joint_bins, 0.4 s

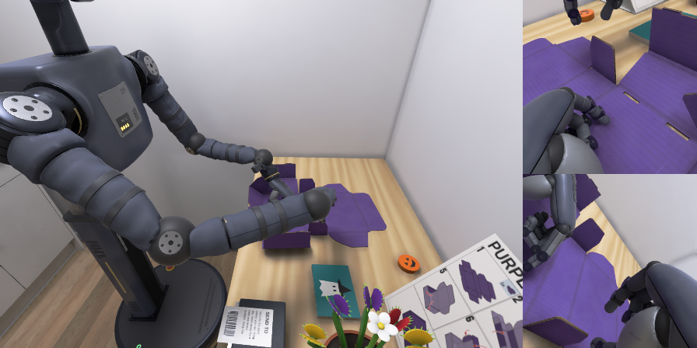R joints 49 16 -45 57 84 -55 -80, 658 -43 109, 32 19 -93, 5 97 22, 17, tips 15 24 124, 15 70 126, 6 44 74, -10 40 66, -21 39 60. L joints 17 13 -27 82 44 -53 6, 532 35 16, -15 -45 -88, -94 34 -1, 50, tips 18 -2 125, 15 -91 126, 7 -44 74, -9 -40 66, -21 -39 59. Torso joints 788. Base. Camera 520 -613 660, -6 82 -57, 100 5 -4

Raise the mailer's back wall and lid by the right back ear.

125 122 130 114 131 132 113 44 128 128 128 128 127 128 128 128 128 128 128 128 128 128 128 128 128 128 128 128 128 128 93 128 128 128 128 128 128 128 128 128 128 128 128 128 128 128 128 128 128 128
